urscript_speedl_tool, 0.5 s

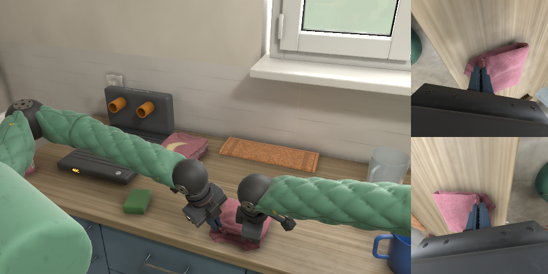R 112 707 766, 3 93 36, -25 36 -90, 4. L 15 708 811, 30 93 23, 71 -38 60, 4. Camera 744, -1 47 88, 100 2 0

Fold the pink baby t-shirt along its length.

speedl(in_tool([0.000, 0.002, 0.001, 0.00, 0.00, 0.00]), a=5) # right
rq_move(212) # right
speedl(in_tool([-0.001, -0.003, 0.001, -0.01, 0.02, 0.00]), a=5) # left
rq_move(212) # left
